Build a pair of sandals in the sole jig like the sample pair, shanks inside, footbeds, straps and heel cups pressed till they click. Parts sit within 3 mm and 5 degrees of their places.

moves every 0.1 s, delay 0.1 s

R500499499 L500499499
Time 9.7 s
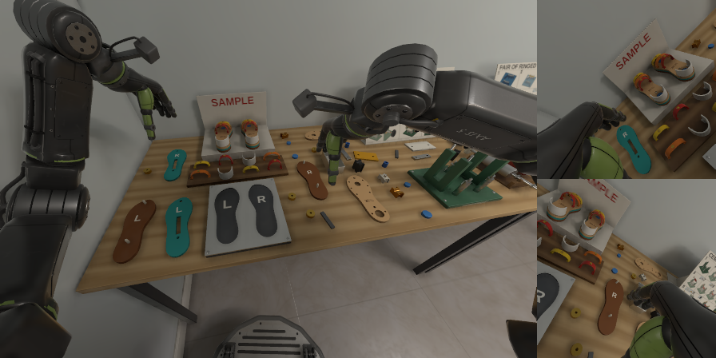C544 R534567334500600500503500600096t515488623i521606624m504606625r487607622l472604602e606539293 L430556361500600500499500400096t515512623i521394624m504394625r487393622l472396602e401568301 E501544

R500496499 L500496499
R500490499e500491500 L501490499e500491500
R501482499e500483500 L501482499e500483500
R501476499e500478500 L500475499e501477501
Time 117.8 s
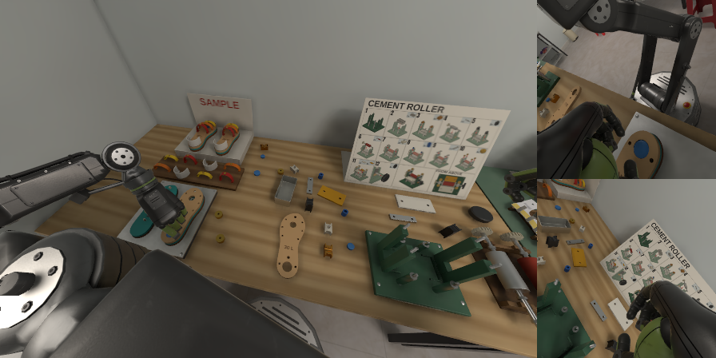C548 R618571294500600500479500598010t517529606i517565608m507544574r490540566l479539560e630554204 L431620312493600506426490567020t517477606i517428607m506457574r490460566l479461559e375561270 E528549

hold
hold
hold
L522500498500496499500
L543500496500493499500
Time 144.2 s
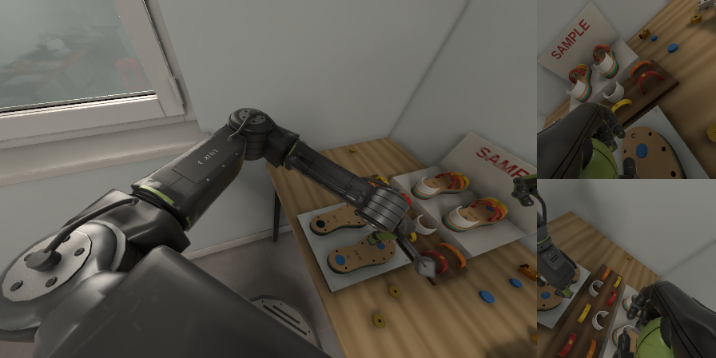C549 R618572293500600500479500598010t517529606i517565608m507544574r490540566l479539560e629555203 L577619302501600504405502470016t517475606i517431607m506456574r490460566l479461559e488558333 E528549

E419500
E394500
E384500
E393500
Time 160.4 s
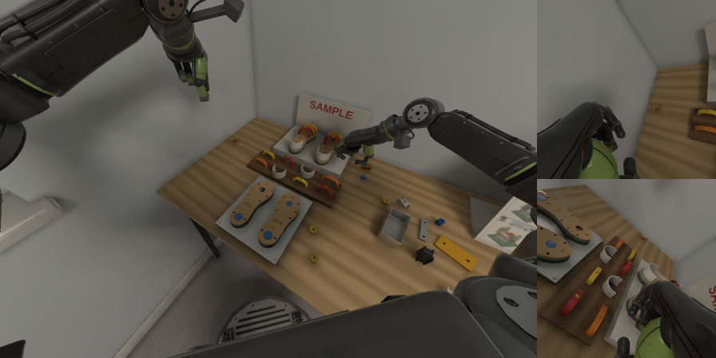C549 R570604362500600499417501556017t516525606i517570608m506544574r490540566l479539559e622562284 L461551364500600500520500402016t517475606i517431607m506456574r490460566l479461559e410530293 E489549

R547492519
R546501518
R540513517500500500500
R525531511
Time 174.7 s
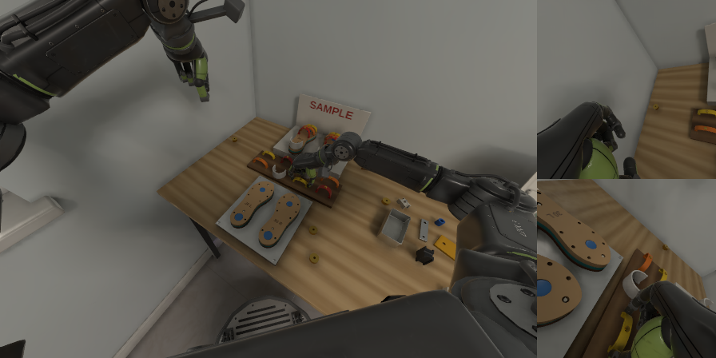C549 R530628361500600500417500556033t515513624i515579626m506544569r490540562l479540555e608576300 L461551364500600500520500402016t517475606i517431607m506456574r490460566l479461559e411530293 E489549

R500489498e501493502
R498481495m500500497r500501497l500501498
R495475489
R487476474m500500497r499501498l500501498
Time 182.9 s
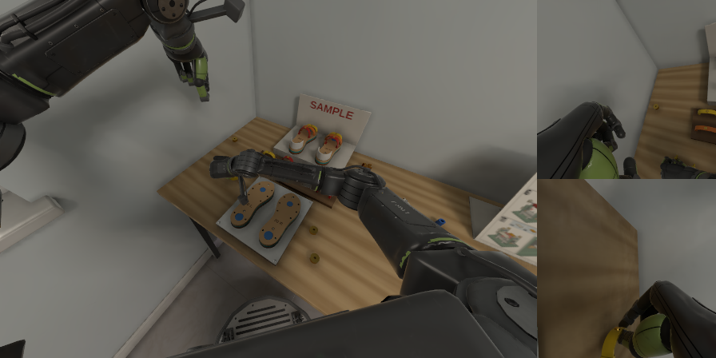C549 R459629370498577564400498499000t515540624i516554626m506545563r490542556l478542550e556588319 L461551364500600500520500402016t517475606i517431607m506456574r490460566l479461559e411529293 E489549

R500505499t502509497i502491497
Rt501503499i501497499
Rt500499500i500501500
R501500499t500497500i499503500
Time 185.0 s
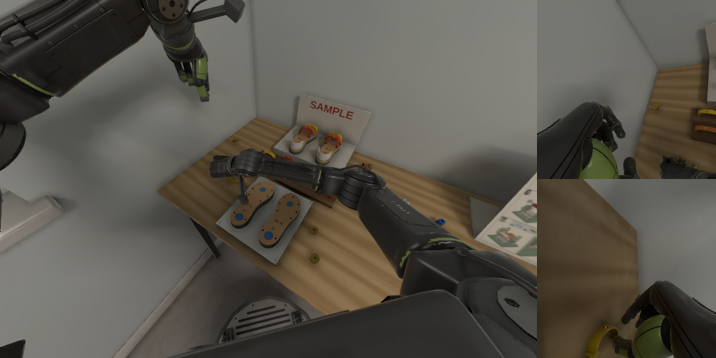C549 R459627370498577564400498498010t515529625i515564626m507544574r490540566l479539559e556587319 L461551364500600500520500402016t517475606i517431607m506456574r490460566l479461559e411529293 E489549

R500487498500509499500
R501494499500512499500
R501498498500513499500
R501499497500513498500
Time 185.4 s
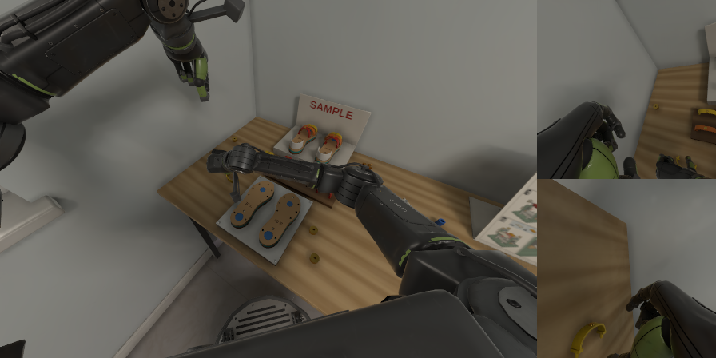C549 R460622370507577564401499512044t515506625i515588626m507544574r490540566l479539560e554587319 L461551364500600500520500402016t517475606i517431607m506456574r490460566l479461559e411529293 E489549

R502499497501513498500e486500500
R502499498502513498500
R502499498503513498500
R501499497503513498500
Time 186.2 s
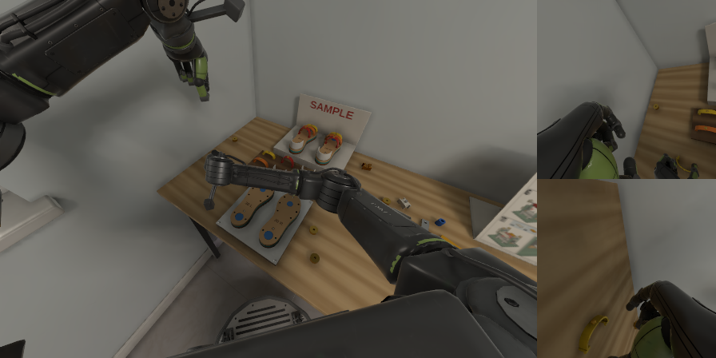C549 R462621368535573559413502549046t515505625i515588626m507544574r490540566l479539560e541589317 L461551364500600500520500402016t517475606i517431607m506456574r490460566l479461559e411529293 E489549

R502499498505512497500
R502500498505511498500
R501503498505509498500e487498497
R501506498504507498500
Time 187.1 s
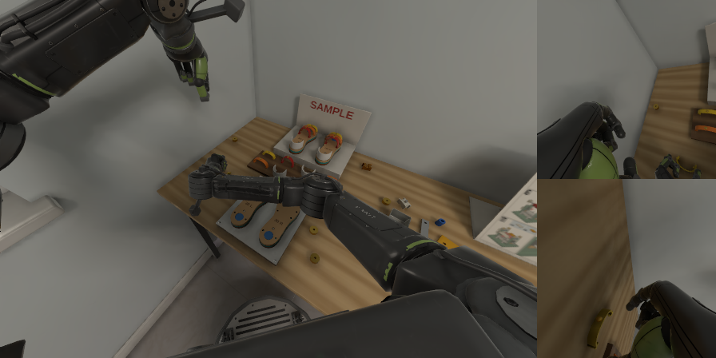C549 R463624368552564556427500568046t515505625i515588626m507544574r490540566l479539560e532590315 L461551364500600500520500402016t517475606i517431607m506456574r490460566l479461559e411529293 E489549

R504519501500504500500e496496501
R503519501500503500500e496500498
R501514500
R501507499
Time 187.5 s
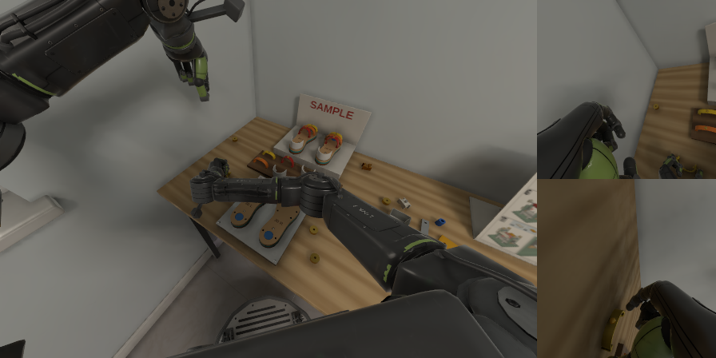C549 R464630368555564554430500571046t515505625i515588626m507544574r490540566l479539560e531589315 L461551364500600500520500402016t517475606i517431607m506456574r490460566l479461559e411529293 E489549

hold
hold
Rt500505500i500495500
Rt500511500i500489500
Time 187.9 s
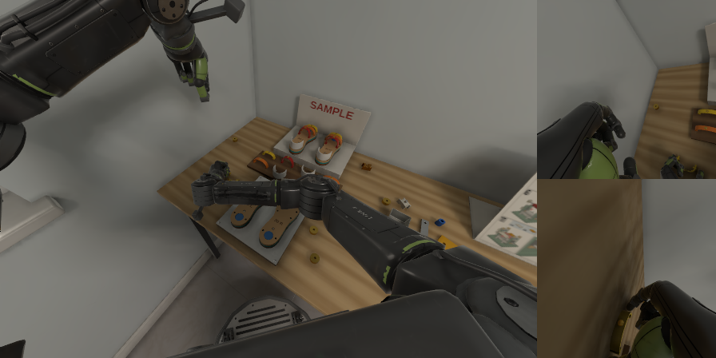C549 R464632368555564554430501571046t515505625i515588626m507544574r490540566l479539560e530590314 L461552364500600500520500402016t517475606i517431607m506456574r490460566l479461559e411530293 E489549

Rt500511500i500489500
Rt500504500i500494500
Rt501502500i501497500r500500499
Rt501506500i501493500m500500497r500500497l500500498
Rt501511499i501490499
Rm500500497r500500497l501500497
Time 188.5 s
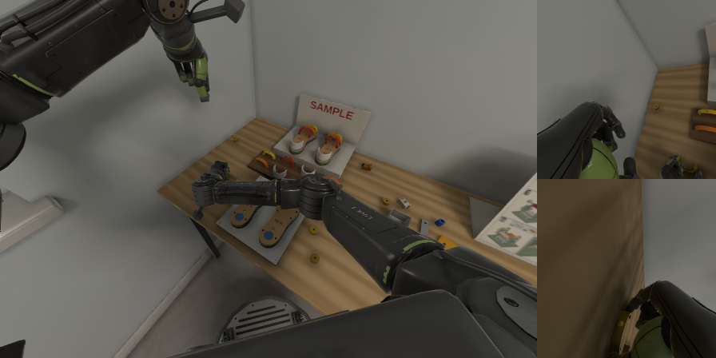C549 R464632368555564554430501571039t515510625i515583626m507544573r490540565l479539559e530590314 L461552364500600500520500402016t517475606i517431607m506456574r490460566l479461559e411530293 E489549

Rt501512499i501488499m500500497r500500497
R501497500m500500497r500500497l501500498
R501495500m500500497r500500497l500500498
R501492499m500500497r500500497l500500498
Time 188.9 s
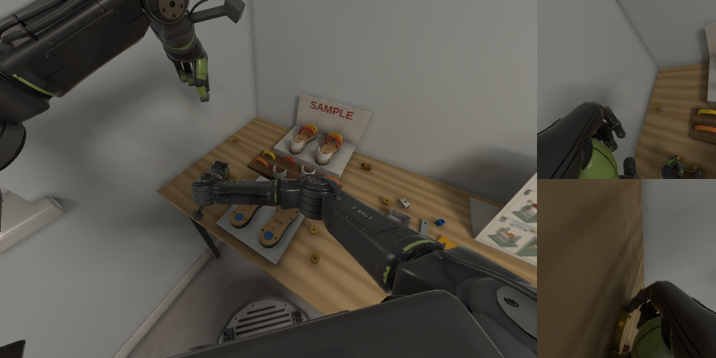C549 R464632368555564554430501571037t515511625i515582625m507544569r490540561l479540556e530590314 L461552364500600500520500402016t517475606i517431607m506456574r490460566l479461559e411530293 E489549

R501489499
R502480499t500512499m500500497r500501497l500501498e503489507
R505472498498500502500e507485510
R512471494493500505500m500500497l500501498e518487511
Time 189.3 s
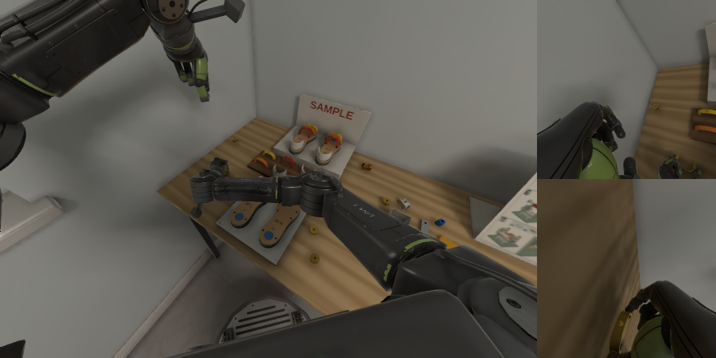C549 R465627368555564554430500571037t515511625i515582625m507544566r490540559l479540554e531587316 L461551364500600500520500402016t517475606i517431607m506456574r490460566l479461559e411529293 E489549

R519475490488500508500
R523484489486499510500m500501498r499501499l500501499
R525492489485499511500
R525496488485499511500
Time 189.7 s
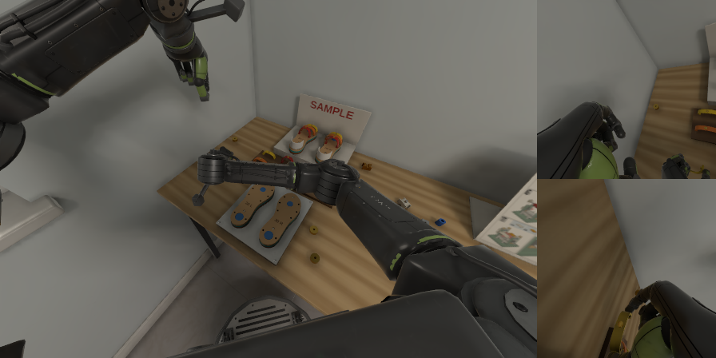C549 R471617364546577544429503570037t515511624i515582625m507544563r490541557l478541552e542583320 L461551364500600500520500402016t517475606i517431607m506456574r490460566l479461559e411529293 E489549

R524497488485499511500r500502499
R524497489485499511500
R525497489485499511500
R524496489485498511500
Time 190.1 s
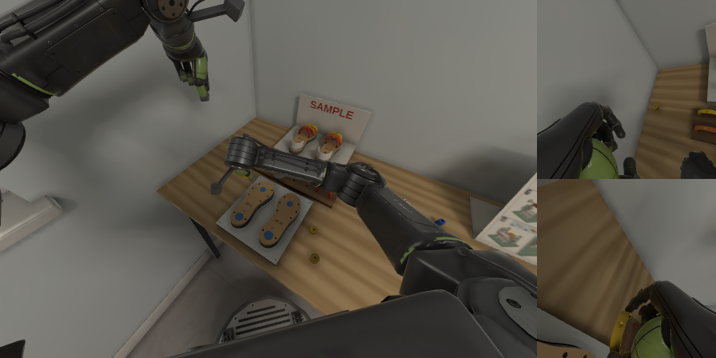C549 R481616359531592525427506568038t515511624i515582625m507545562r490543556l478542551e557587319 L461551364500600500520500402016t517475606i517431607m506456574r490460566l479461559e411529293 E489549

R524497489485498511500
R524498489486499511500
R524497488486499511500
R524497488485499512500e532502488
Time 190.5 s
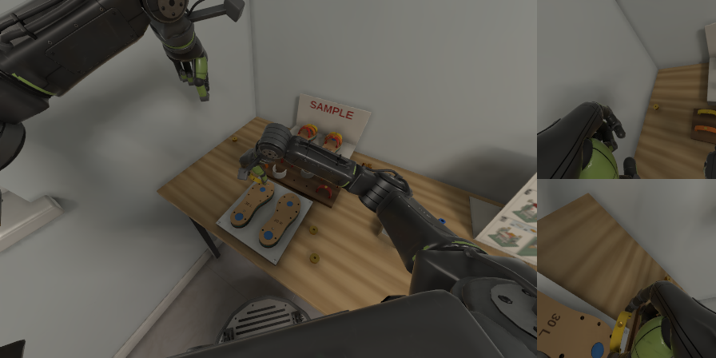C549 R491616354514599505424508564038t515511624i515582625m507545562r490543556l478542551e572589315 L461551364500600500520500402016t517475606i517431607m506456574r490460566l479461559e411529293 E489549

R524498489485499512500
R524498489486498512500
R523498489486498512500
R524499489486498512500
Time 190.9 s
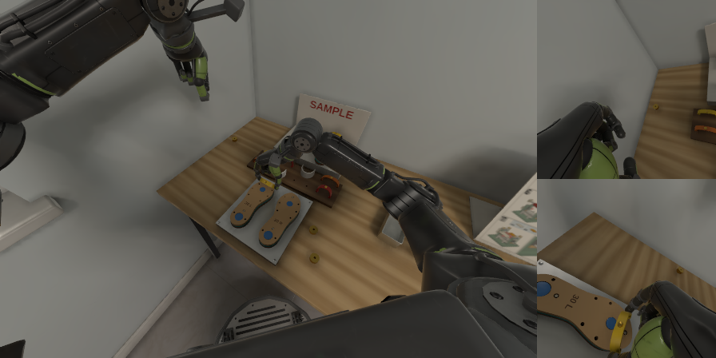C549 R500615348496599484421507561038t515511624i515582625m507545562r490543556l478542551e586591309 L461551364500600500520500402016t517475606i517431607m506456574r490460566l479461559e411529293 E489549

R523499488486499512500
R523499488486499512500
R523499489486498512500
R523499489487498512500
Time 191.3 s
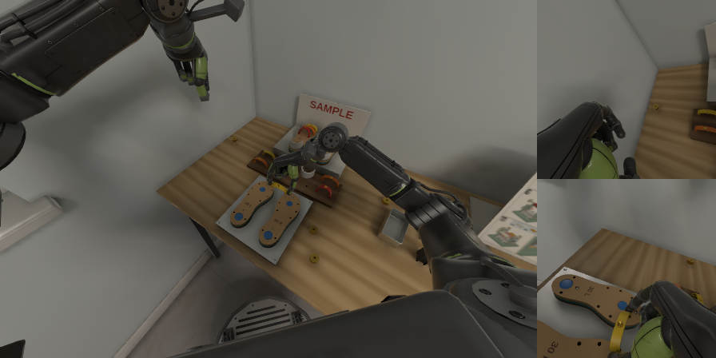C549 R510614342479591463419504558038t515511624i515582625m507545562r490543556l478542551e596593301 L461551364500600500520500402016t517475606i517431607m506456574r490460566l479461559e411529293 E489549

R522500489487499512500
R515506491491499508500
R507511495495499504500
R502508498498500502500
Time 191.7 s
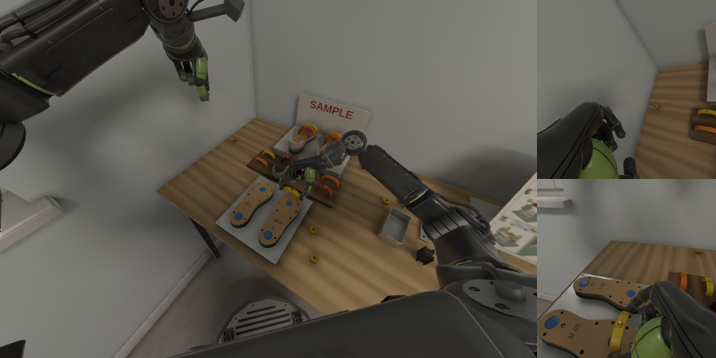C549 R519615338465578448417500556038t515511624i515582625m507545562r490543556l478542551e602595293 L461551364500600500520500402016t517475606i517431607m506456574r490460566l479461559e411529293 E489549

hold
hold
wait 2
R499499498
R498499498
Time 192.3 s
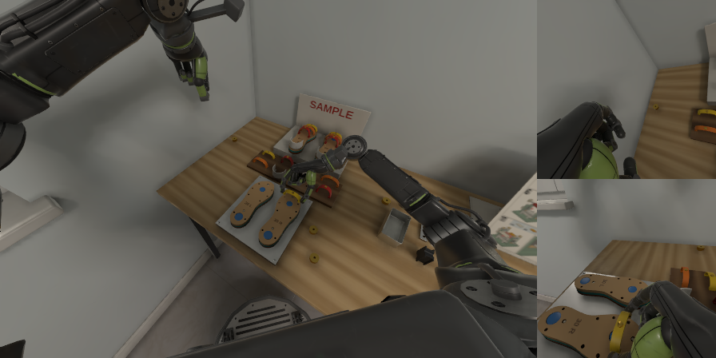C549 R520617338464577447417500556038t515511624i515582625m507545562r490543556l478542551e603596292 L461551364500600500520500402016t517475606i517431607m506456574r490460566l479461559e411529293 E489549

hold
hold
hold
R499502500498500499500
R499505501497500498500
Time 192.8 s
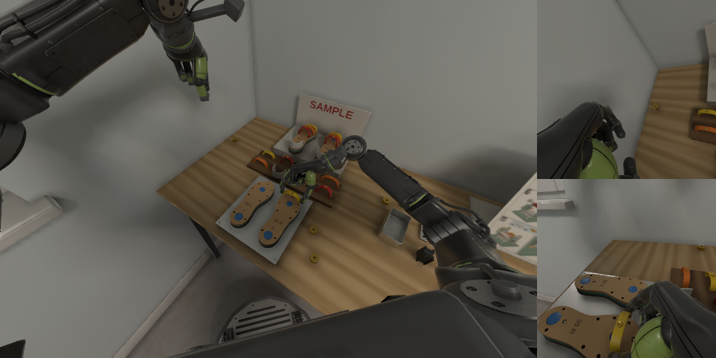C549 R519617337464577447417500556038t515511624i515582625m507545562r490543556l478542551e603596292 L461551364500600500520500402016t517475606i517431607m506456574r490460566l479461559e411529293 E489549

R499506501498500498500
R500505500
R500504499
R499503498
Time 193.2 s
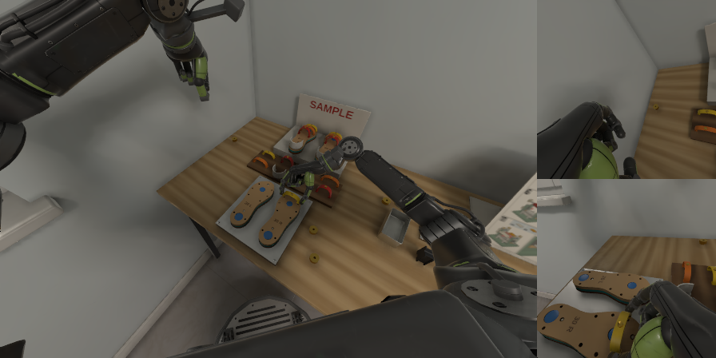C549 R519620338466576444417503556038t515511624i515582625m507545562r490543556l478542551e601596293 L461551364500600500520500402016t517475606i517431607m506456574r490460566l479461559e411529293 E489549

R499502498
R499502499
hold
R499500499
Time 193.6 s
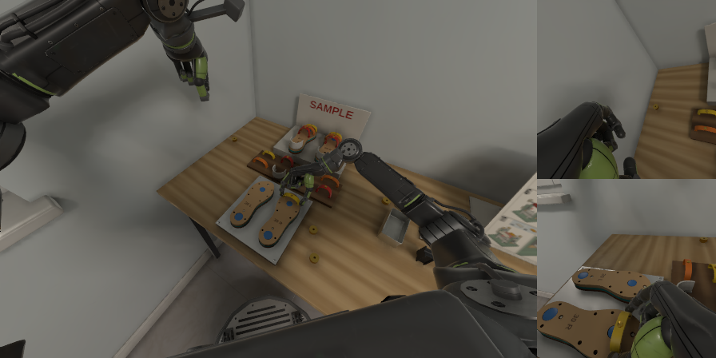C549 R519622338466576445417503556038t515511624i515582625m507545562r490543556l478542551e601597293 L461551364500600500520500402016t517475606i517431607m506456574r490460566l479461559e411529293 E489549

hold
hold
Rt501509499i500491499
Rt500503500i500497500
Rt500499500i500501500
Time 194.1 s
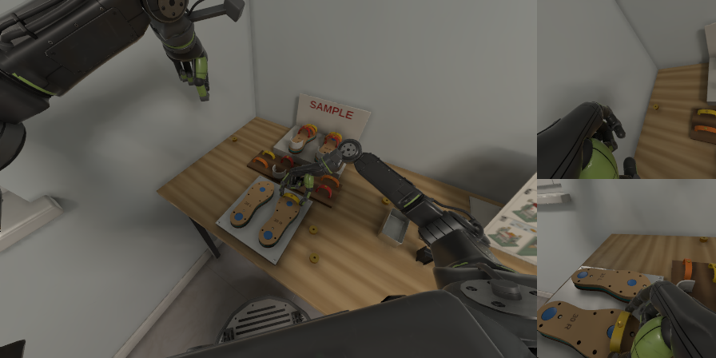C549 R519622338466576445417503556038t515510624i515582625m507545562r490543556l478542551e601597293 L461551364500600500520500402016t517475606i517431607m506456574r490460566l479461559e411529293 E489549

Rt500497500i500503500
R500499499t500495500i500505500
Rt500495500i500506500m500499505r500498504l500499502
Rt500497500m500498507r500499504l501497503
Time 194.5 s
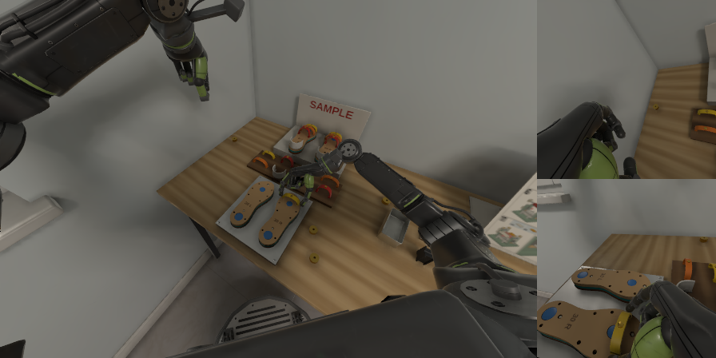C549 R519622338466576445417503556044t514506624i515586625m507545562r490543556l478542551e601597293 L461551364500600500520500402016t517475606i517431607m506456574r490460566l479461559e411529293 E489549

Ri500501500m500499508r500498507l501498505
R499498499t500501500m500500506r500500504l500499503
R499495499m500500505r500500504l500500502
R499490499r500500502l500500502
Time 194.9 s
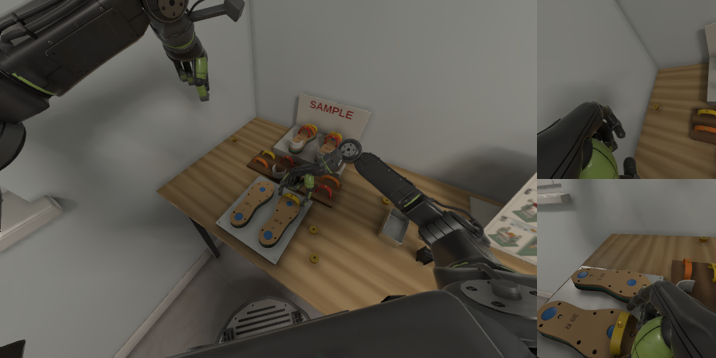C549 R519622338466576444417503556046t515505624i515589625m507544571r490541562l478539556e601597293 L461551364500600500520500402016t517475606i517431607m506456574r490460566l479461559e411529293 E489549

R500483499r500500502l501499502
R500479499r500500502l501500502
R500485499l500500502
R499494498r500499501
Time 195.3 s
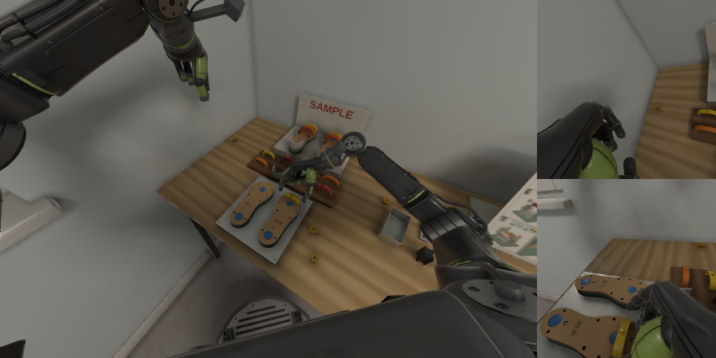C549 R519615338466576445417503556046t515505624i515588625m507543574r490541565l479539558e602595294 L461551364500600500520500402016t517475606i517431607m506456574r490460566l479461559e411529293 E489549

Rr500499501l500500501
hold
R499497499501500500500
R499488499503500498500t501505500i501495500r500500499l500500499
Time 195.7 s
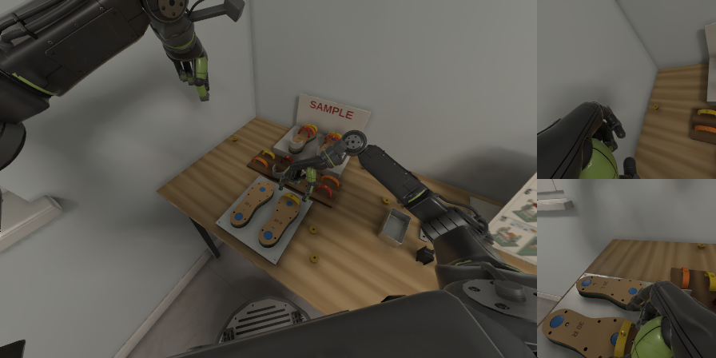C549 R519615338466576445417503556046t515505624i515588625m507543574r490540566l479539560e602594294 L461551364500600500520500402016t517475606i517431607m506456574r490460566l479461559e411529293 E489549

R500480500506500496500t501500500i501500500r499500500l501500500
R500484499511500494500t500504500i500496500r500500499
R499492498514500492500t500499500i500502500r500500501
R499495498515500491500t500499500
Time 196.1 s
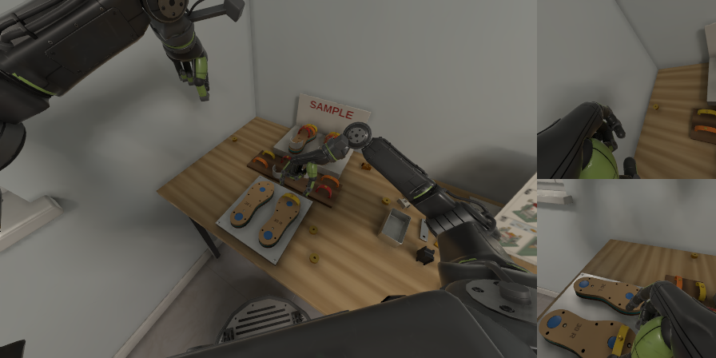C549 R520609338471584454417502556041t515508624i515586625m507543574r490540566l479539559e603591295 L461551364500600500520500402016t517475606i517431607m506456574r490460566l479461559e411529293 E489549

R499495499516500490500i500502500
R499496498516500490500
R499496498516499490500
R499496498515499490500
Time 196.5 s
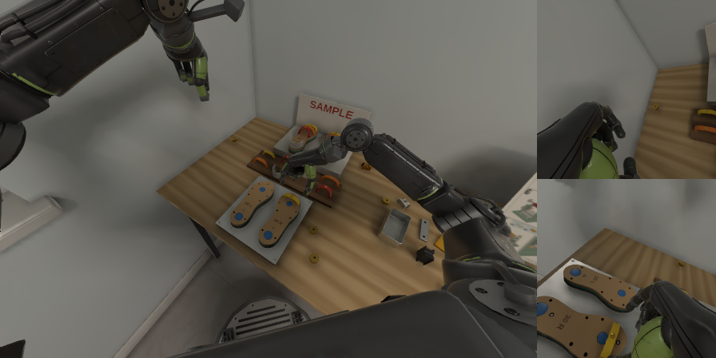C549 R520608339485596476417501556044t515507624i515587625m507543574r490540566l479539560e605588296 L461551364500600500520500402016t517475606i517431607m506456574r490460566l479461559e411529293 E489549

R499498498515500491500
R499501498514500492500
R499504498511500493500
hold
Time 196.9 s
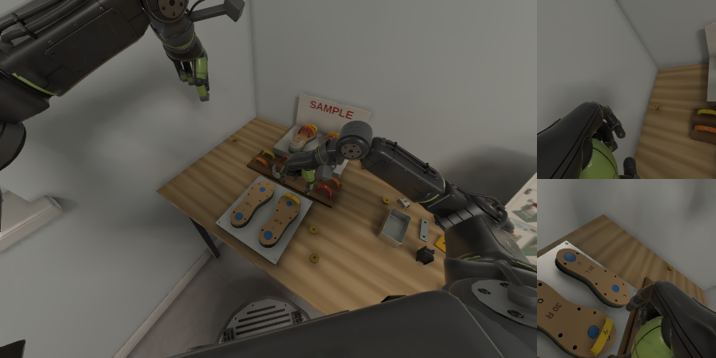C549 R520608339498600497417500556044t515506624i515587625m507543574r490540566l479539560e605586297 L461551364500600500520500402016t517475606i517431607m506456574r490460566l479461559e411529293 E489549

R499500499502500499500
hold
hold
R496509493
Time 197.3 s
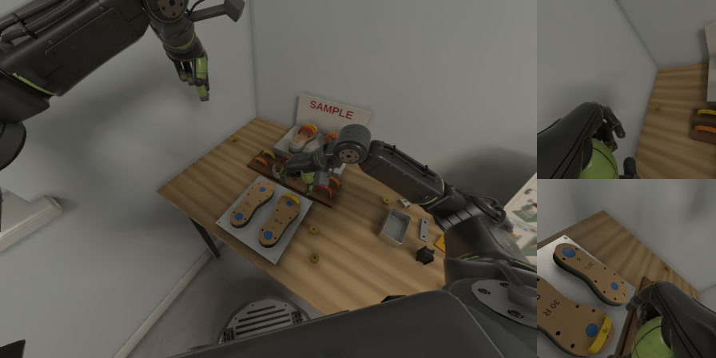C549 R520609339500600500417500556044t515506624i515587625m507543574r490540566l479539560e605586297 L461551364500600500520500402016t517475606i517431607m506456574r490460566l479461559e411529293 E489549

R493518489500499500500
R495521492
R498520496
R499515498
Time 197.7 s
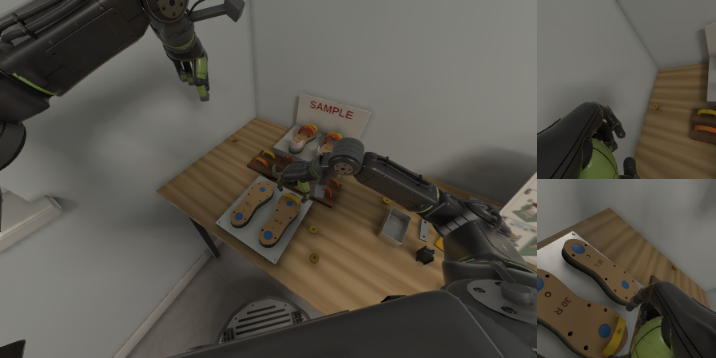C549 R519617337500600500417500556044t515506624i515587625m507543574r490540566l479539560e605589295 L461551364500600500520500402016t517475606i517431607m506456574r490460566l479461559e411529293 E489549

R499510499
hold
hold
R499499499
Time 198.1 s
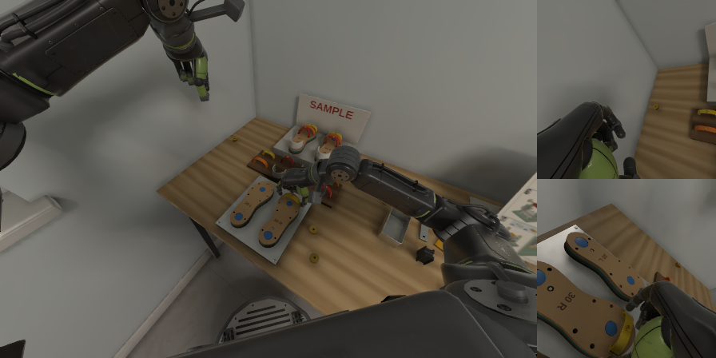C549 R519621337500600500417500556044t515506624i515587625m507543574r490540566l479539560e605591293 L461551364500600500520500402016t517475606i517431607m506456574r490460566l479461559e411529293 E489549

Rt500511500i500488500
hold
Rt500511500i500489500
Rt500500499i500499500r500500499
R500499499t500505499i501495499m500500499r500500498l500501499
Ri501494499m500500497r500500497l500500498
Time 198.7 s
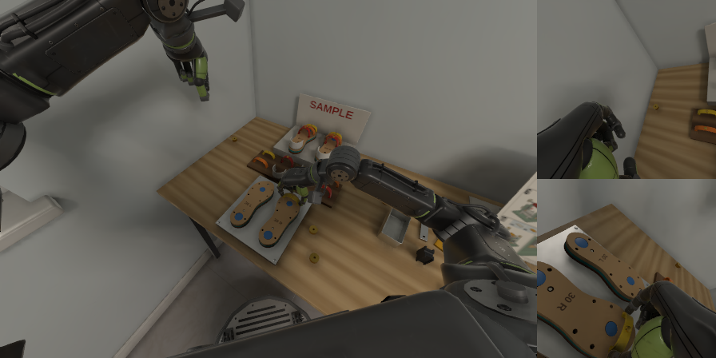C549 R518621337500600500417500556035t515512624i515581626m507543574r490540566l479539560e605591293 L461551364500600500520500402016t517475606i517431607m506456574r490460566l479461559e411529293 E489549

Rt501508500i501492499r500500497l500500497
Rt501508500i501491500m500500497r500500497
R500502499t501510499i501490499m500500497r500500497l501500497
R499506499t500511499i500489499m500500497r500500497
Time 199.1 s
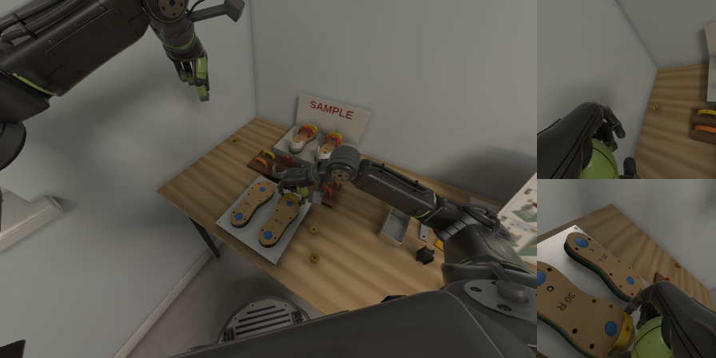C549 R519621337500600500417500556033t515513624i515579625m507543570r490540562l479539557e606591293 L461551364500600500520500402016t517475606i517431607m506456574r490460566l479461559e411529293 E489549

R499510499t501512499i501488499m500500497r500500497l501501498
R500513498i501488499m500500497r500500497l500501498
R501515498
R501516499t501512499i501489499m500500497r500501498l500500498
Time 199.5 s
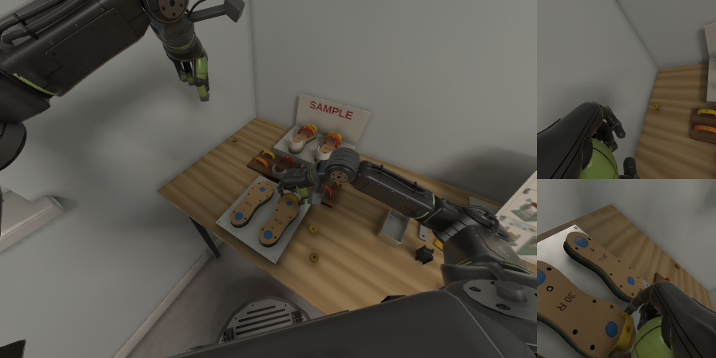C549 R518622338499600502417498556034t515512624i515578625m507543566r490540559l479540554e605592294 L461551365500600500520500402016t517475606i517431607m506456574r490460566l479461559e411530294 E489549

R501517499t501509500i501493500m500501498l500501499
Rm500501500r499502500l500501500
R501513498
R501507498
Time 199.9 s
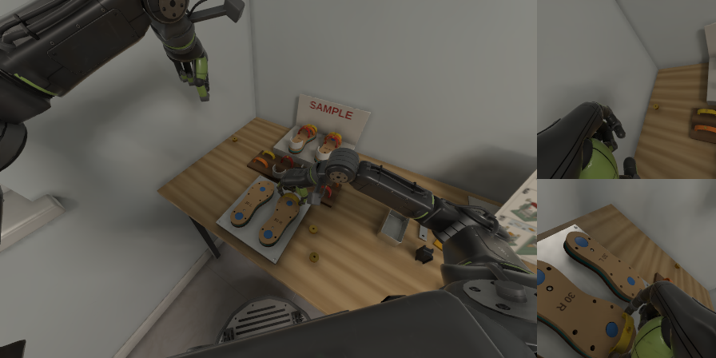C549 R518622338500600502417499556036t514511624i515579625m507544565r490541558l479541553e605592294 L461551365500600500520500402016t517475606i517431607m506456574r490460566l479461559e411530294 E489549

R501501499i501491499m500500502r500500501l500500501
R501497498
R501496498
R500497498
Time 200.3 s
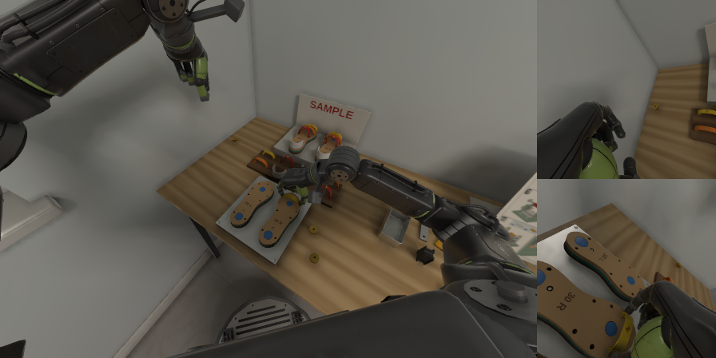C549 R519621337500600500417500556034t515512625i515579625m507544567r490542559l478541554e605591293 L461551365500600500520500402016t517475606i517431607m506456574r490460566l479461559e411529293 E489549

Rt500509499i501490499
Rt500510499i501489499m500500499r500500499
Rt500511499i501487499m500500498l501500499
Rt500512498i501486498r500501498l501500498
Rt500512499m500500498r500501498l500501498
R499498499
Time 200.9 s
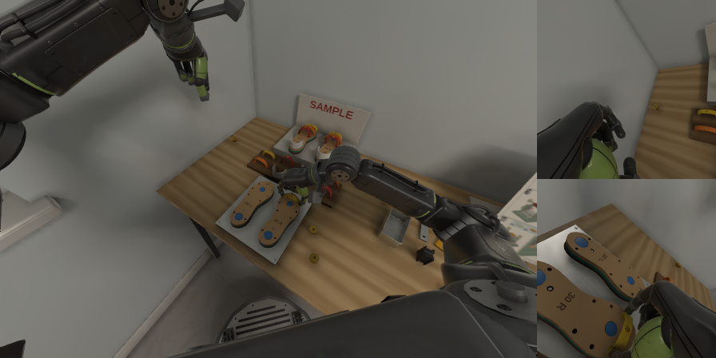C549 R519621336500600500417500556034t515513624i515579625m507544565r490542558l479541552e606591293 L461551364500600500520500402016t517475606i517431607m506456574r490460566l479461559e411529293 E489549

R500497499
R500497499m500501498r500501499l500500499
hold
hold
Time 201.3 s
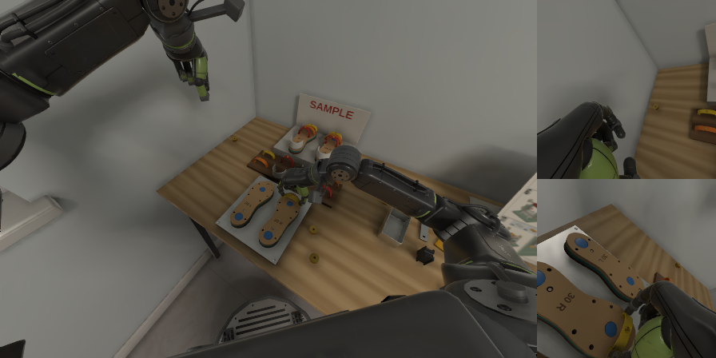C549 R519621336500600500417500556034t515512625i515578625m507545563r490543556l478542551e606591293 L461551364500600500520500402016t517475606i517431607m506456574r490460566l479461559e411529293 E489549

hold
hold
R500498499
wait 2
R500499500
R500500500t500510499i501491499
Rt499503500i500497500
R500500499t500499500i500501500
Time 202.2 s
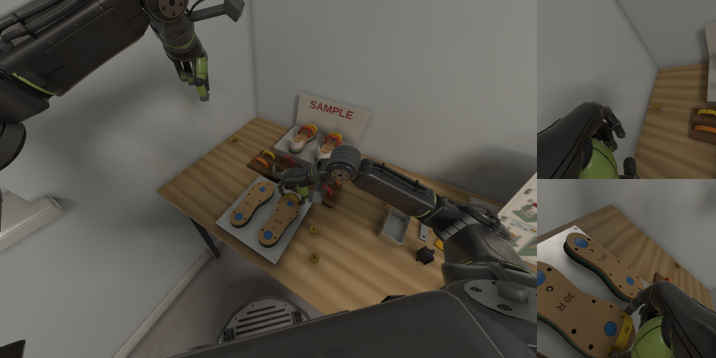C549 R519621337500600500417500556034t515512625i515578625m507545562r490543556l478542551e606591293 L461551364500600500520500402016t517475606i517431607m506456574r490460566l479461559e411529293 E489549

Rt500497500i500503500
Rt500495500i500505500
Rt500494500i500507500m500499505r500498503l501498504
Rt500497500i500505500m500498507r500499503l500499503
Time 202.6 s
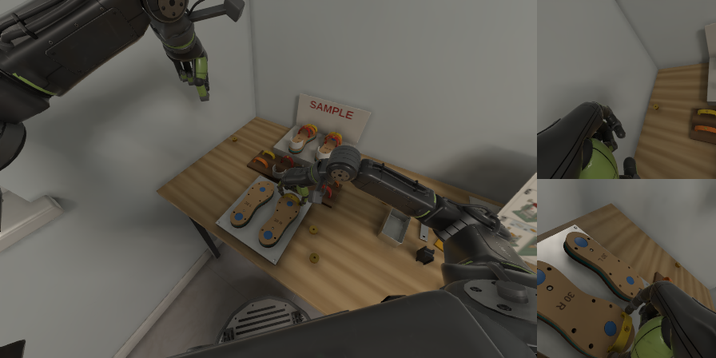C549 R519621337500600500417500556039t515510625i515582625m507545562r490543556l478542551e606591293 L461551364500600500520500402016t517475606i517431607m506456574r490460566l479461559e411529293 E489549

Ri500502500m500499508r500498506l501498506
Rt500501500m499500506r500499503l500500503
R499496499m499500505l500500503
R499491499t500499500i500501500r500500502l500500502
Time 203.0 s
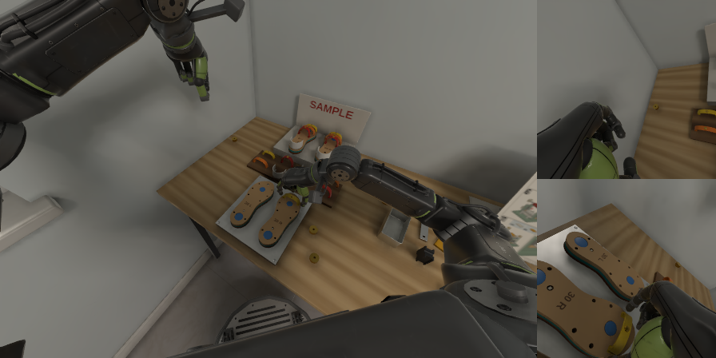C549 R519621337500600500417500556043t515507625i515586626m507544571r490541562l478540556e606591293 L461551364500600500520500402016t517475606i517431607m506456574r490460566l479461559e411529293 E489549

R499476500t500499500m500500502
R498463504r500500502
R494469521r500500502l501500501
R489484539r500500502
